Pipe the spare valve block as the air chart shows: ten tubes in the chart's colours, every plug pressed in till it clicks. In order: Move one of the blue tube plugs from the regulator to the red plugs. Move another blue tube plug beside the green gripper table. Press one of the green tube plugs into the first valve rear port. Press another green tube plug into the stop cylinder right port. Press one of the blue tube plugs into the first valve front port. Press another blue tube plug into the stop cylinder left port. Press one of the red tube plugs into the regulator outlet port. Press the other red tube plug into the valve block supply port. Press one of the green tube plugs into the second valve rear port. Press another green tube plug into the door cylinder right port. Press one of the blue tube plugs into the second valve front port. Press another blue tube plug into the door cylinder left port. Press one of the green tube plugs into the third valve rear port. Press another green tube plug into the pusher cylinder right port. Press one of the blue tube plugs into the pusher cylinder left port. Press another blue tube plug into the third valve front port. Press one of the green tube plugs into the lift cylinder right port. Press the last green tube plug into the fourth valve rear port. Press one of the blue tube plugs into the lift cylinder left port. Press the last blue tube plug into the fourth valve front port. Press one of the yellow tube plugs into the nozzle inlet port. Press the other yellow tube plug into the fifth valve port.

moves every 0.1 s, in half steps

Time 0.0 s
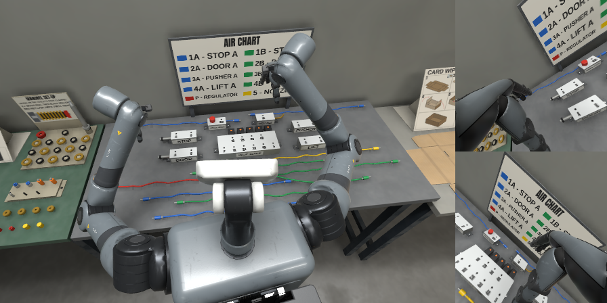C550 R532630429500600500476500597096t517487622i529606624m506607625r482607621e589652377 L415648404500600500525500403096t517513622i529394623m506393625r482393621e394670330

hold
Lm500502500
Lm500519499r501511502
Lm500544486r504542495
Li500501500m500556464r505563468
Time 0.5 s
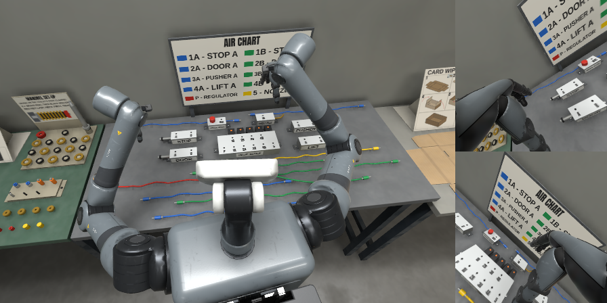C550 R532630429500600500476500597096t517487622i529606624m506607625r482607621e589652377 L415648404500600500525500403086t517513622i529394623m506425618r485421621e394670330

Lm500543457r504553450
Lm500520468r501526455
hold
Lm500502493
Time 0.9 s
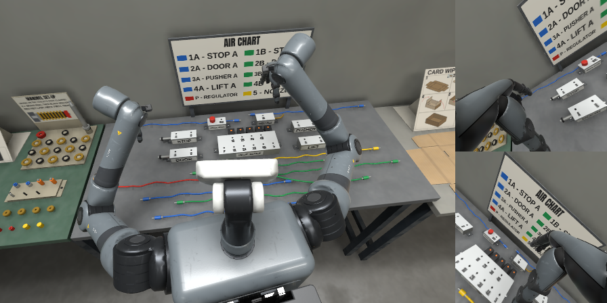C550 R532630429500600500476500597096t517487622i529606624m506607625r482607621e589652377 L415648404500600500525500403071t517513622i529395624m506456579r487461571e394670330

Lm500500495r500499495
Rm500498500
Rm500481499r501490501
Rm500456486r504458495
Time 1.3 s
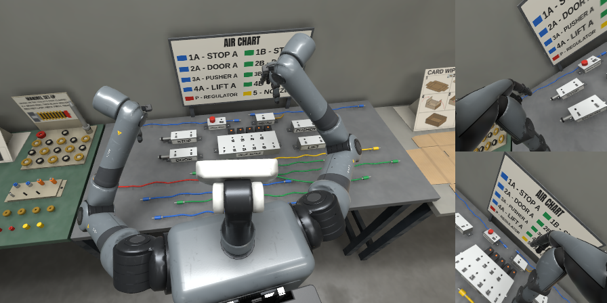C550 R532630429500600500476500597096t517487622i529606624m506596624r483601622e589652377 L415648404500600500525500403071t517513622i529395624m506456575r487460567e394670330

Ri500499500m500444464r505437468
Rm500457457r504447448
Rm500480468r501475453
hold
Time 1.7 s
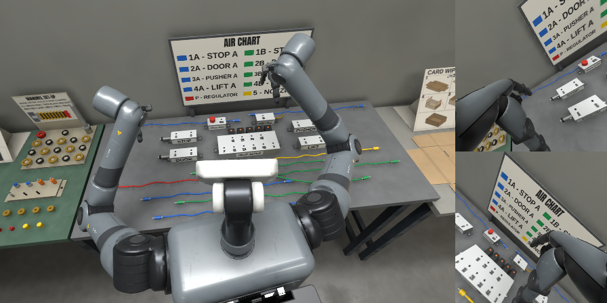C550 R532630429500600500476500597071t517487622i529605624m506544581r487540571e589652377 L415648404500600500525500403071t517513622i529395624m506456575r487460567e394670330

Rm500498493r500500492
Rm500500495r500500497
L500498500
L500494504502502502500
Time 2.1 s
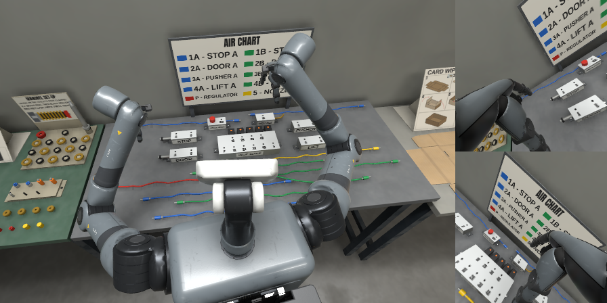C550 R532630429500600500476500597071t517487622i529605624m506544575r487540567e589652377 L415648404500600500525500403071t517513622i529395624m506456575r487460567e394670330

L501488508508504507500
L503480514511506513500
L505470520515510517500
L506460527520514524500
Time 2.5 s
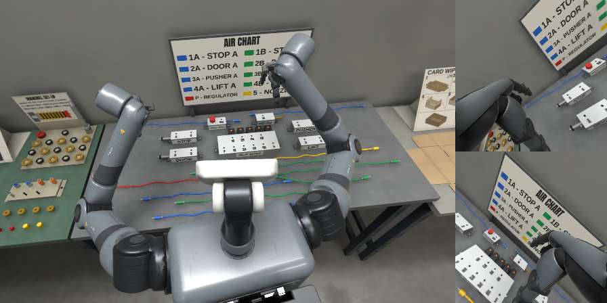C550 R532630429500600500476500597071t517487622i529605624m506544575r487540567e589652377 L415642408489599510518512402071t517513622i529395624m506456575r487460567e393667331

L510450529526516528500e497482508
L510438531530518534500e497478510
L514430533531520540500e493472508
L516428533533520543500
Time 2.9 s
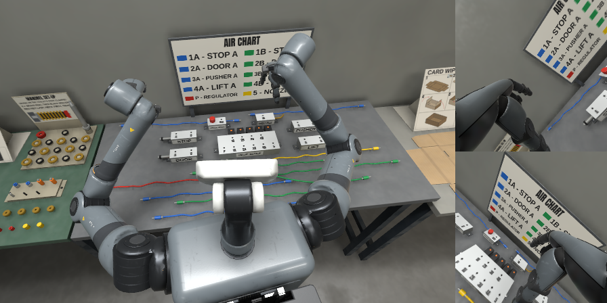C550 R532630429500600500476500597071t517487622i529605624m506544575r487540567e589652377 L417628416466588533498535406071t517513622i529395623m506456575r487460567e392661333

L518434531533520541500
L518446529531518536500e481476487
L518460529530518528500e474476476
L520474528528520522500e472480470
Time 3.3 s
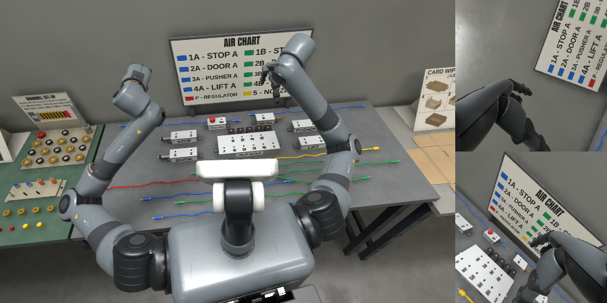C550 R532630429500600500476500597071t517487622i529605624m506544575r487540567e589652377 L421617423452567556475551418071t517513622i529395623m506456575r487460567e388655331

L524484524526524522500e472482466
L528490522524526524500e471480462
L533496518524530524500e473478460
L539504513522532524500e471478454
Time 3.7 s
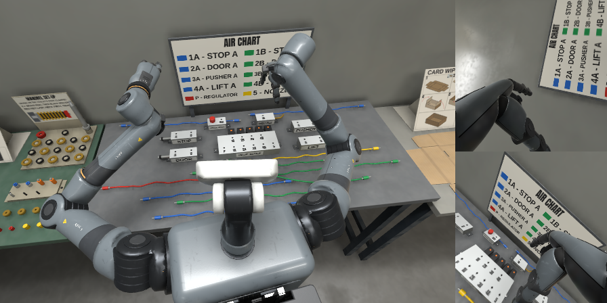C550 R532630429500600500476500597071t517487622i529605624m506544575r487540567e589652377 L427614429455547576450557435071t517513622i529395623m506456575r487460567e382651323

L544514505518536525500e475474456
L546526499514540527500e475474452
L547538491510542527500e476468448
L545552481506544527500e478464446
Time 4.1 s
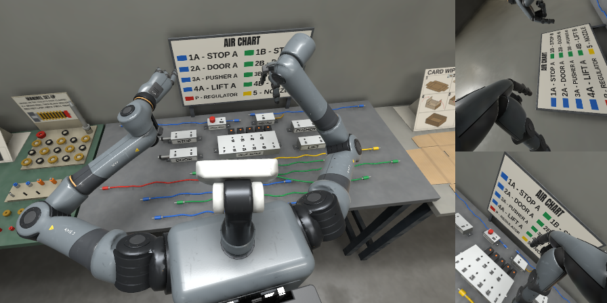C550 R532630429500600500476500597071t517487622i529605624m506544575r487540567e589652377 L438619428471531591423549459071t517513622i529395623m506456575r487460567e377645313

L544564471502548528500e482470449
L545562461505550538500e486464449
L554540452523550568500
L560518450547548596500
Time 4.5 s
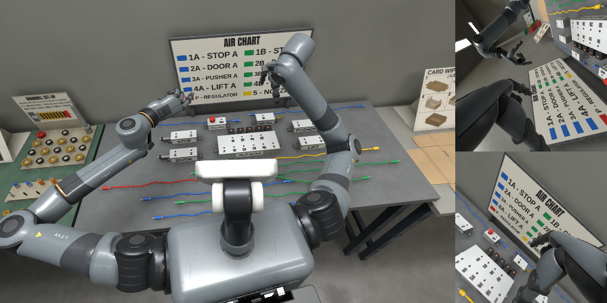C550 R532630429500600500476500597071t517487622i529605624m506544575r487540567e589652377 L448629421493517598403522489071t517513622i529395623m506456575r487460567e374637303

L562514450560548607500
L556530448562550611500e501468488
L544550447560550615500e501468488
L526572448556550616500
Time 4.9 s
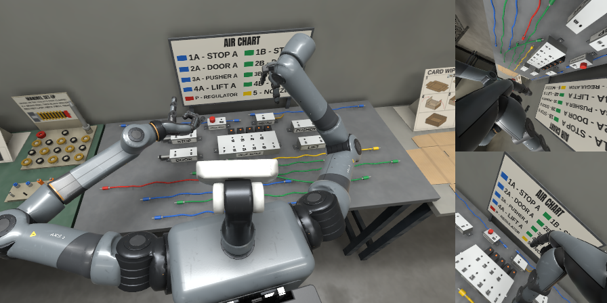C550 R532630429500600500476500597071t517487622i529605624m506544575r487540567e589652377 L462636408537480591428432514071t517513622i529395623m506456575r487460567e374630300

L510586451550552616500
L499582452548556618500
L495554456551564622500e508460501
L487522461553568630500e512452507
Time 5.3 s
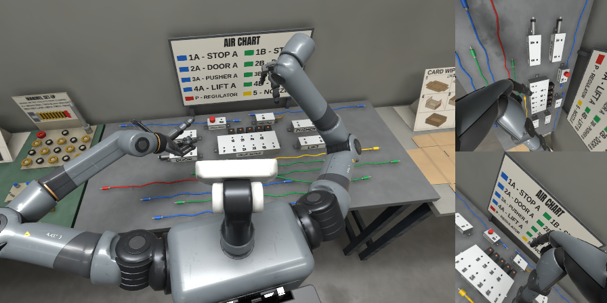C550 R532630429500600500476500597071t517487622i529605624m506544575r487540567e589652377 L464652397581505559512401492071t517513622i529395623m506456575r487460567e375624298

L466500473548564634500e513452509
L436482491544552634500e514454505
L411460508538540633500e514454505
L393436514531526631500e514456503
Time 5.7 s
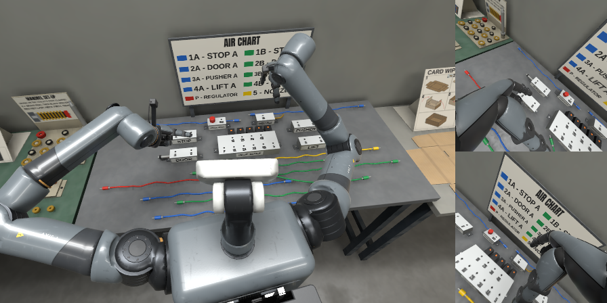C550 R532630429500600500476500597071t517487622i529605624m506544575r487540567e589652376 L447649395561567542578460451071t517513622i529395623m506456575r487460567e377614298

L389430510521518622500e514462499
L404460499502516606500e512470503
L423502486483518589500e510480507
L435526481470518576500e507486509
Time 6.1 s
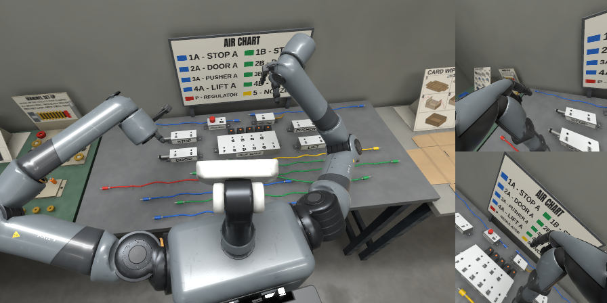C550 R533630429500600500476500597071t517487622i529605624m506544575r487540567e589652377 L425644394505593535577519439071t517513622i529395623m506456575r487460567e380607298

L441530478465518568500e505488508
L446526476464516560500e505490508
L448520474464514554500e506490504
L452514472464512550500e506490504
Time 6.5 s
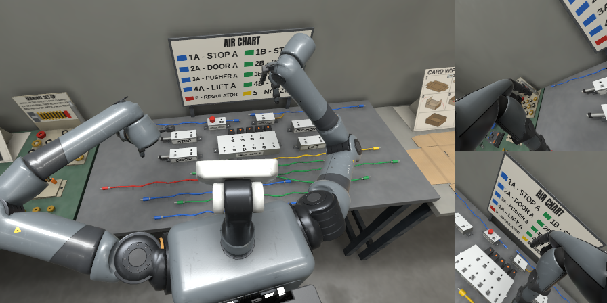C550 R532630429500600500476500597071t517487622i529605624m506544575r487540567e589652377 L412649388466593511558530424071t517513622i529395623m506456575r487460567e381605299

L456508475465510546500e504490504
L458504477467510542500e504492502
L461502479471508536500e504494502
L467500480474504530500e504494502
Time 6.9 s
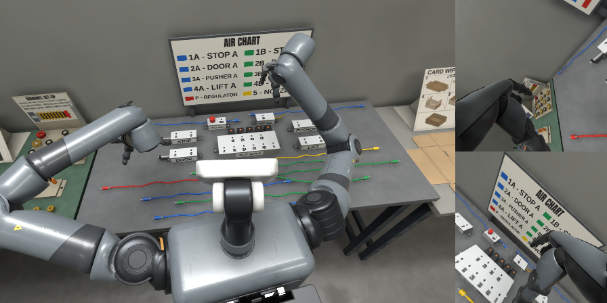C550 R532630429500600500476500597071t517487622i529605624m506544575r487540567e589652377 L402650382440580494544526414071t517513622i529395623m506456575r487460567e381604299

L473498480476504526500e506494504
L477496484478502522500
L481496487483502519500
L485498489487502515500
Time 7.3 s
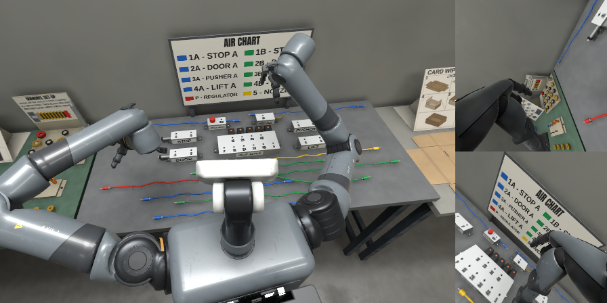C550 R532630429500600500476500597071t517487622i529605624m506544575r487540567e589652377 L397649378428568484539520410071t517513622i529395623m506456575r487460567e382603299

L488498493491502511500
L494498496494500506500
hold
hold
L500500500
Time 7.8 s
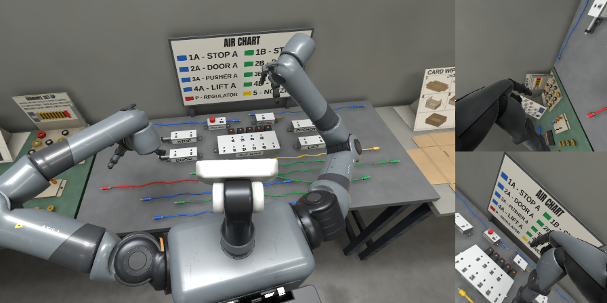C550 R532630429500600500476500597071t517487622i529605624m506544575r487540567e589652377 L396648378426565481538518409071t517513622i529395623m506456575r487460567e382603299

hold
R498496502502500498500
R496494506508498499500
R493490512512496497500
R491488515516494495500
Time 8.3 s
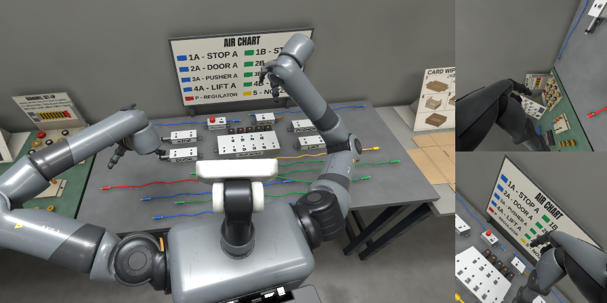C550 R532628430502600505474495596071t517487622i529605624m506544575r487540567e589651377 L396648378426565482538518409071t517513622i529395623m506456575r487460567e382603299

R489482519521492493500
R486476521525492490500e496496504
R482470525531490488500e492496505
R478466526535488485500e496494504
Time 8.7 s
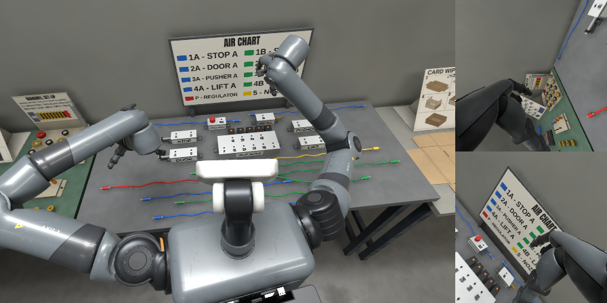C550 R529623436507597524467480592071t517487622i529605624m506544575r487540567e588650377 L396648378426565482538518409071t517513622i529395623m506456575r487460567e382603299

R478460526539486481500e496492504
R476452524546486477500e496492504
R472444522550484474500e496492504
R470440520553482466500e496490504
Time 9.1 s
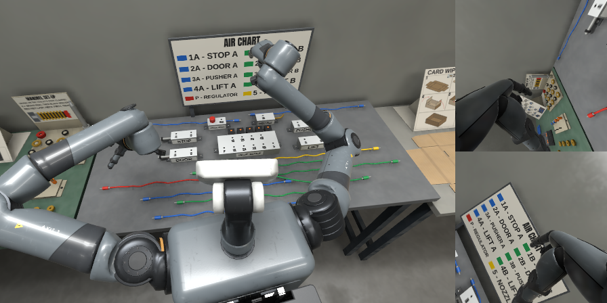C550 R524612442518582555453459578071t517487622i529605624m506544575r487540567e587648378 L396648378426565482538518409071t517513622i529395623m506456575r487460567e382603299

R469440516557482456500e502492500
R471444510560484446500e504494498
R478456504561486434500e515500491
R484472501558490424500e519506487
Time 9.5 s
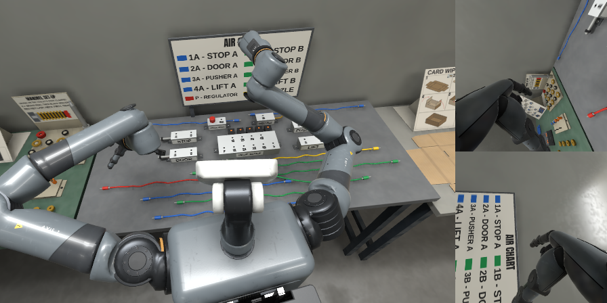C550 R518599445534540585427455551071t517487622i529605624m506544575r487540567e588646378 L395648377426565481538518409071t517513622i529395623m506456575r487460567e382603299

R488488499552496416500e525510484
R486502495551500409500e523512484
R483510491551502405500e530516478
R469516484555498400500e538510471
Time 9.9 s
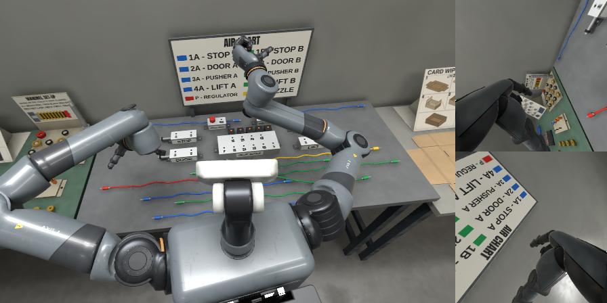C550 R515596445540479589408494539071t517487622i529605624m506544575r487540567e593649374 L396649378426565481538518409071t517513622i529395623m506456575r487460567e382603299

R451516478557490408500
R443516480545476431500
R445512486527464458500e534476474
R451512490512456475500e530468476
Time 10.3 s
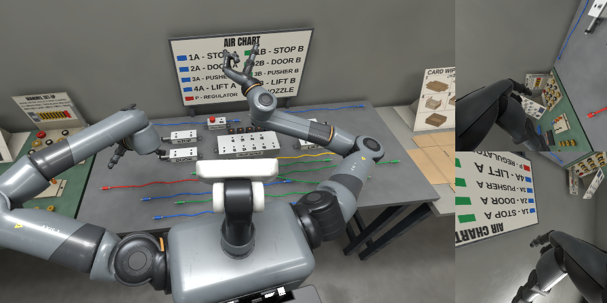C550 R503598440504437577409530530071t517487622i529605624m506544575r487540567e601647368 L396649378426565482538518409071t517513622i529395623m506456575r487460567e382603299

R458518493499452480500e528468476
R467530492491452479500e528462476
R475544488484454475500e526464472
R487554487478458470500e524464472 Le500500500
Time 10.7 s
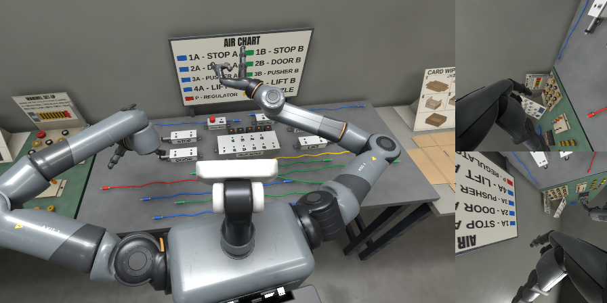C550 R493605437467442575411546497071t517487622i529605624m506544575r487540567e606640363 L396648378426565482538518409071t517513622i529395623m506456575r487460567e382603299

R499562484474462466500
R509568481475468460500
R514556469488470451500e516462475
R511526453525464434500e509460481
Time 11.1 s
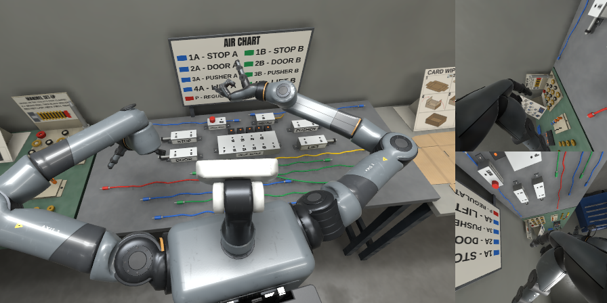C550 R493620432435467569433568470071t517487622i529605624m506544575r487540567e611632357 L396648378426565482538518409071t517513622i529395623m506456575r487460567e382603299

R498490440572456419500e499456492
R487460437602450417500e492452499
R484452441612450424500e488458503
R492458449610450426500e492466501
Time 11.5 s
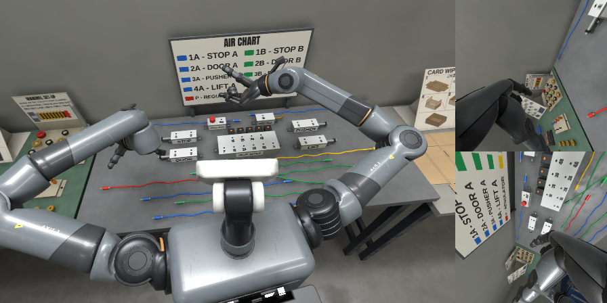C550 R491616418404485523489598517071t517487622i529605624m506544575r487540567e610623356 L396648377426565482538518409071t517513622i529395623m506456575r487460567e382603299

R505466458604454425500e490468501
R516468469598458425500e490464497
R526470480590462424500e490464495
R533470488584466424500e490468495
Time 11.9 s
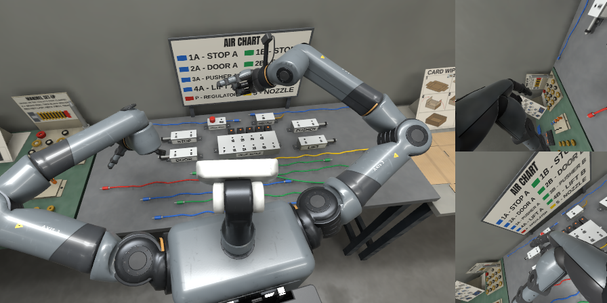C550 R494611410406535497518556581071t517487622i529605624m506544575r487540567e608615355 L396648378426565481538518409071t517513622i529395623m506456575r487460567e382603299

R542474495576472421500e492470493
R552484504566478417500e492470493
R561510514555484412500e492472493
R569548523539490407500e492476495
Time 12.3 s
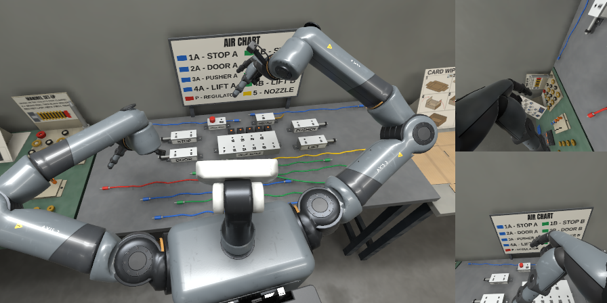C550 R506610411443581513518496598071t517487622i529605624m506544575r487540567e607609354 L396648377426565482538518409071t517513622i529395623m506456575r487460567e382603299

R570578527523496409500e492480497
R569586523510498419500e492484499
R567582517503500426500e492488501
R565570511501502432500e492488503
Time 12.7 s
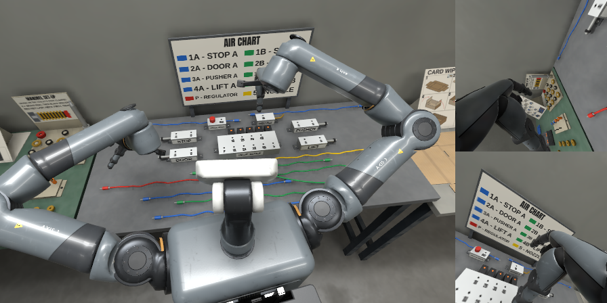C550 R523627417499597524506476597071t517487622i529605624m506544575r487540567e605606353 L396649378426565481538518409071t517513622i529395623m506456575r487460567e382603299

R564558507499502438500e494488502
R562546503498502444500e494490500
R558538500498502450500e496492500
R552530500497502454500e496492500
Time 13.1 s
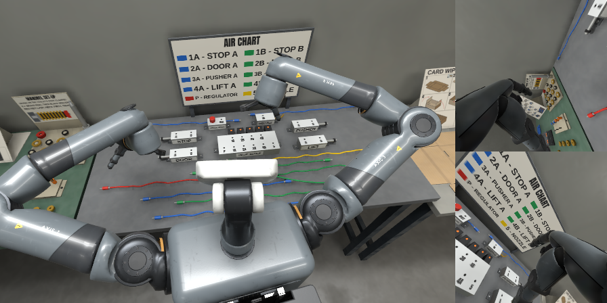C550 R539637418540589523497476597071t517487622i529605624m506544575r487540567e604604353 L396648377426565482538518409071t517513622i529395623m506456575r487460567e382603299

R548522497497502458500e494492500
R542516495497502464500e496494500
R536512495496504468500e498492500
R532510496496504472500e496494502
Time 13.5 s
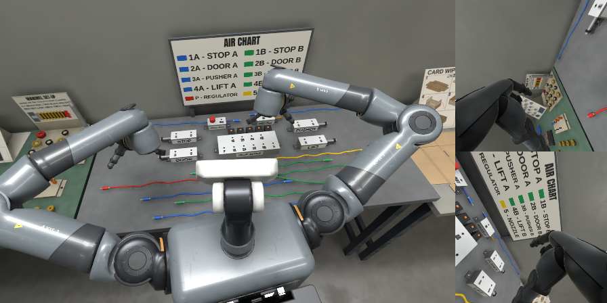C550 R548640418561576521493479597071t517487622i529605624m506544575r487540567e604602352 L396648378426565482538518409071t517513622i529395623m506456575r487460567e382603299

R524506498498502478500e498496500
R518504497497502484500
R514502497499502488500
R510500497499500492500
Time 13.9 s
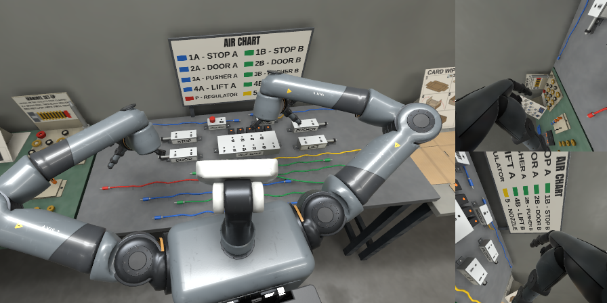C550 R554641417573566518492482598071t517487622i529605624m506544575r487540567e603602352 L396648378426565482538518409071t517513622i529395623m506456575r487460567e382603299

hold
hold
hold
R500502500 L500502500
R500512500e498508500 L500510500e502506500
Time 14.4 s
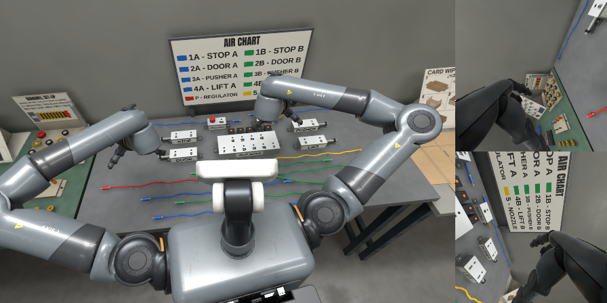C550 R555641417574564518491483598071t517487622i529605624m506544575r487540567e604602352 L396649378426565482538518409071t517513622i529395623m506456575r487460567e382603299

R500526500e498524500 L500524500e502522500
R500540500e498538500 L500540500e500538500
R500550500e500544502 L500550500e500544502
R500548500e500542502 L500550500e500542502
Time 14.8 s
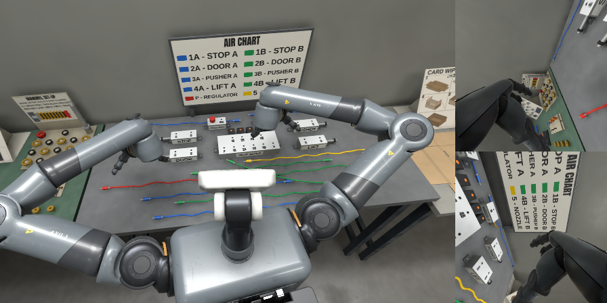C550 R555651417574564518491483598071t517487622i529605624m506544575r487540567e603609352 L396658377426565481538518409071t517513622i529395623m506456575r487460567e382610300

R500542500e500540502 L500542500e500540502
R500538500e500538500 L500538500e500538500
R500538498e500538500 L500538500e500538500
R500536500e500538500 L500536500e500538500
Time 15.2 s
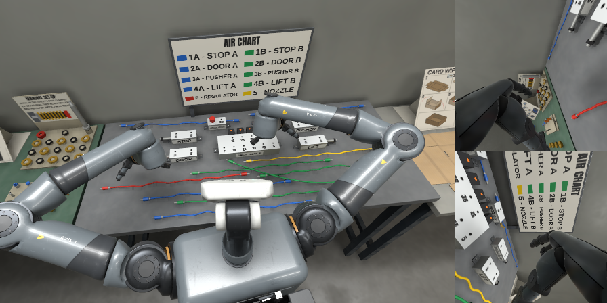C550 R555659417574564518491483598071t517487622i529605624m506544575r487540567e603617353 L396667378426565482538518409071t517513622i529395623m506456575r487460567e382618300

R500528500e500536498 L500528500e500536496
Re500524496 Le500524496
hold
L500498498
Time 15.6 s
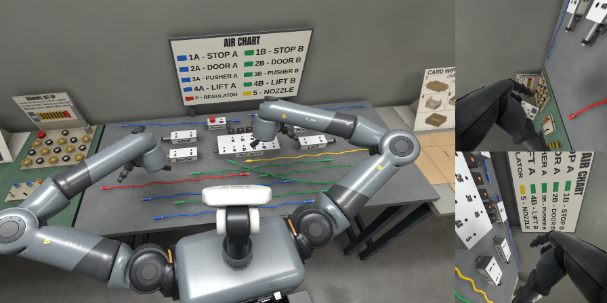C550 R555662417574564518491483598071t517487622i529605624m506544575r487540567e604622352 L396669378426565482538518409071t517513622i529395623m506456575r487460567e382623299

hold
hold
R494504506t500502501i500498501 L495502508t500499501i500501501
R485508511500502504500i499492502 L491504517500502500500t500497501i499506502
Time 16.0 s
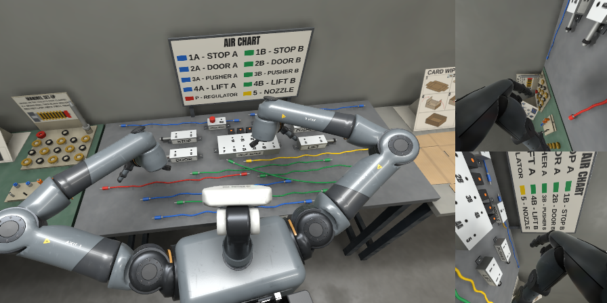C550 R554662417574565518491483598070t517488622i529604624m506544575r487540567e603622353 L395669379426565482538518409070t517512622i529395624m506456575r487460567e382623300

R470512522500504506500t500504501i499491501 L481508535500504500500t500496501
R457518533499506508500t500506501i499491500 L472510552502506500500t500494502i499507501
R445524544499508512500t500510501i499490497 L461514569502508500500t500490501i500505500
R436528551499508516500t500513499i499488491 L456516581502508500500t500490501i500506500
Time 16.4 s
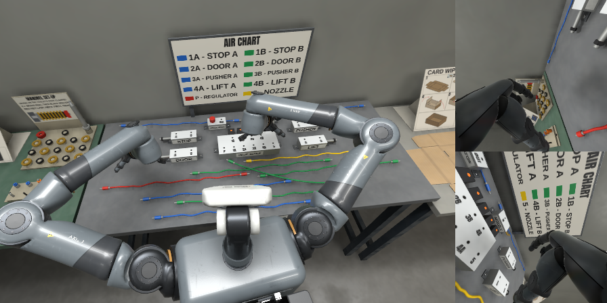C550 R544667425570570513498483599054t517497624i528590624m506544575r487540567e595621361 L388672391425565485534518408057t517504624i528404625m506456575r487460567e382624303

R432528553499508516500t500512494i499486485 L454518585504508500500t500489497i499509496
R432526551499508516500t500512489i499489487 L456516585504510502500t500491492i499511492
R441524544499506514500t500512485i499490492 L461514573504510502500t500490487i499511487
R453520537499504510500t500511489i499489498 L468512560504508500500t500490492i500507496
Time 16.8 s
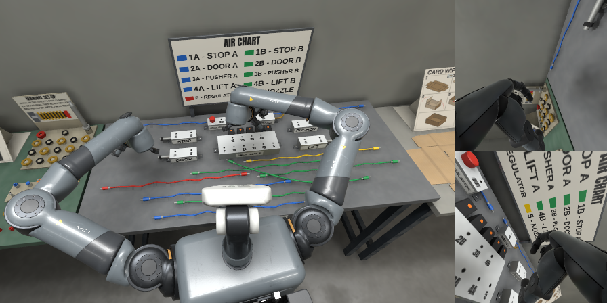C550 R530672435563577508506485599029t517513611i526574609m506544575r487540567e581622372 L379675408424564490529520406036t517490615i527418615m506456575r487460567e384626311

R468514524499502508500t500510494i499489500 L477508540502506500500t500486498i499512498m500500498r500500498e507500519
R481508515500502506500t500510498i500495500 L488502525502504500500t500498496i500502495m500500501r500501500
Rt500508500 L495498512t500500494m500500501r500500501
Rt500505499i499495498m500500499r500500499 L500500502i501497494m500500501r500500501
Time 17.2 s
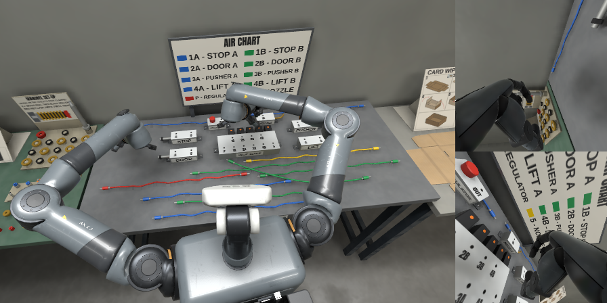C550 R526674438560579507508486599015t517524608i526567609m506544575r487540567e576623375 L377676413424564493527521406029t517485609i527422610m506456575r487460567e385626314

Rt500497500i500498500m500499500r500500501 Lt500497500i500504499m500500499r500499499
Rt500501500m500500501r500500501 Lt501487498i499514495m500500497r500500497
R500500500t500502500m500500501 Lt500500499i500500499m500501500r500500501
Rt500504500 Lm500500501r500500501 B504500500
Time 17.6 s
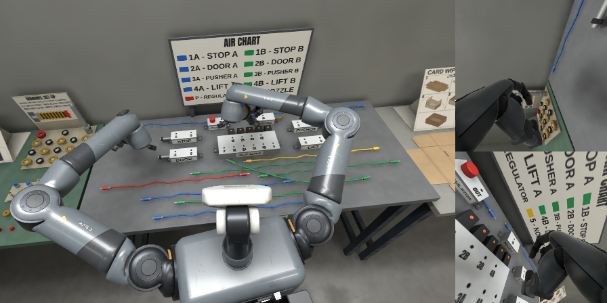C550 R526674438560579507507485599012t518526608i526565609m506544575r487540567e576623375 L377676413424564493526521406020t518479608i526429607m506457574r487460566e385627314

Rt500504498i499495498m500500499r500500499 B515500500
Rt501510496i499489495m500500497r500500497 B525500500
Rt500501500i500499500m500500499r500500499 Li500499501 B527500500
Ri500505502m500500501 B517500500
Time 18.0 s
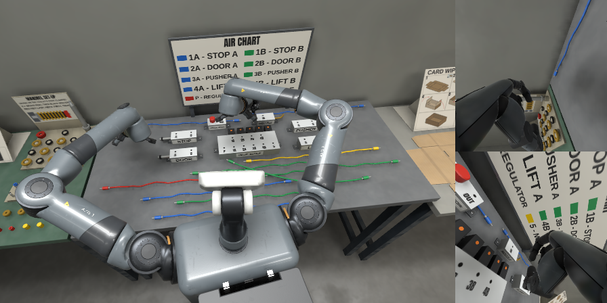C550 R524675449560579507507486599004t518531606i525559607m506544574r487540566e574623383 L374677423424564493526521406028t517484608i527423609m506456575r487460567e383627322

R500498496
Rr500500501
hold
hold
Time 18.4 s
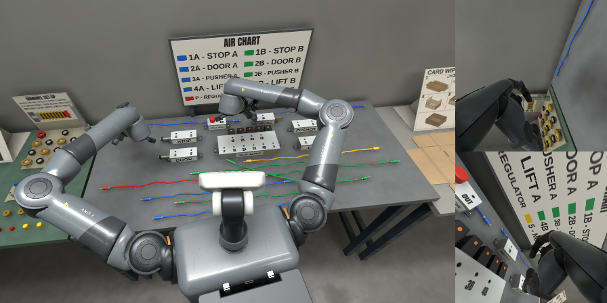C550 R524673447560579508507485599010t517528607i526565609m506544575r487540567e574623385 L375675421424564493527522406028t517484608i527423609m506456575r487460567e382626324

hold
hold
hold
hold
